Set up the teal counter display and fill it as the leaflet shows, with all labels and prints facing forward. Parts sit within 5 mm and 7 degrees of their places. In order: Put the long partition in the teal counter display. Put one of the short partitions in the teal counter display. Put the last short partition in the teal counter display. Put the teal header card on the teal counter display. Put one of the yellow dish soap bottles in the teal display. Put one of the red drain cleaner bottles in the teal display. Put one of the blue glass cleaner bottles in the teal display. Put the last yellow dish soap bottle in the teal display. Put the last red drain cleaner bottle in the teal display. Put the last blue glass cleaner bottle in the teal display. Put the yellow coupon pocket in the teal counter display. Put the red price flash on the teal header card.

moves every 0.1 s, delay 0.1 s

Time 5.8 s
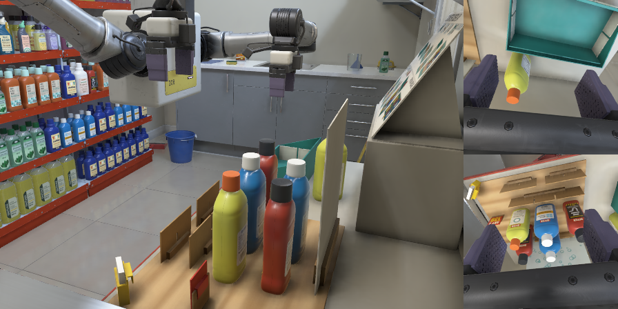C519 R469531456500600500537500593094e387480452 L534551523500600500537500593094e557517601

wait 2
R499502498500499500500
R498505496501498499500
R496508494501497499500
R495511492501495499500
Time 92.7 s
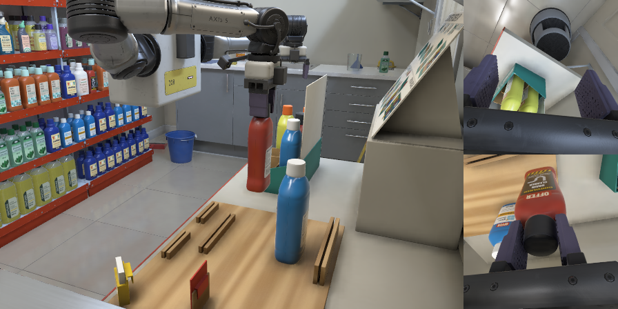C519 R517551471500600500539500592036e445497437 L554554622500600500600500505094e536527699

R508490554e532481516
R508490553e533481518
R509490553e535481521
R509491553500501500500e535481524
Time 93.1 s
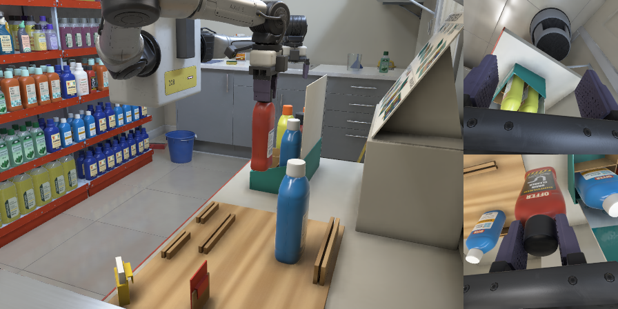C519 R520547494500600500539500592036e459489445 L554553622500600500600500505094e536527699

R510494553e537483528
R513498553e538486530
R517504551e541491533
R520510549e542496534
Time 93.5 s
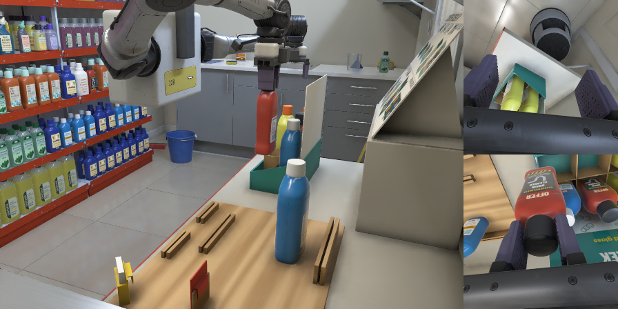C519 R525545517500600500539500592036e476483458 L554554622500600500600500505094e536527699

R521513547e540499536
R521514545e537502536
R517511535e528504529
R512507524e518502520
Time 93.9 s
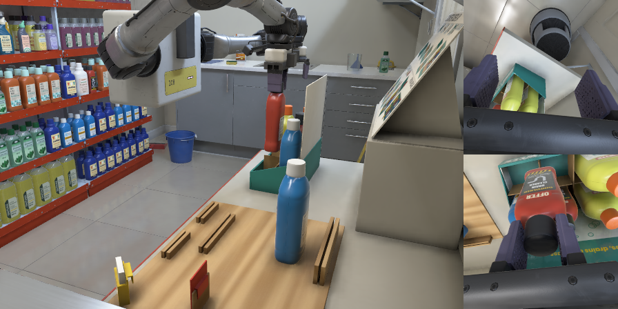C519 R533551536499600500539500592036e491484472 L554554622500600500600500505094e536527699

R506503512
hold
hold
R501499499
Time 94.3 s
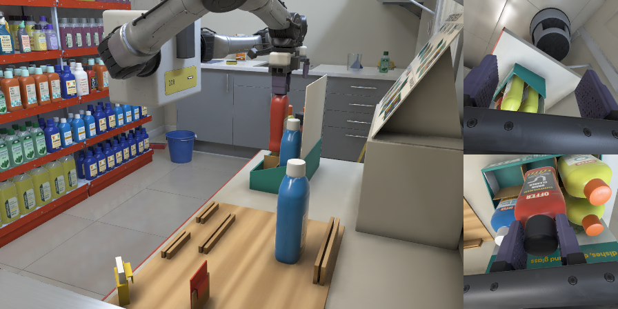C519 R535553541500600500539500592036e493484475 L554554622500600500600500505094e536527699

hold
hold
R500508500500501500500
R500517499
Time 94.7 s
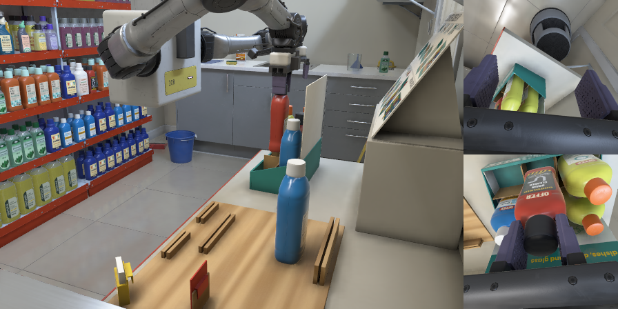C519 R536553541500600500540500592036e494485475 L554554622500600500600500505094e536527699

R500523500500501500500
R500524500
R500525500
R500524500
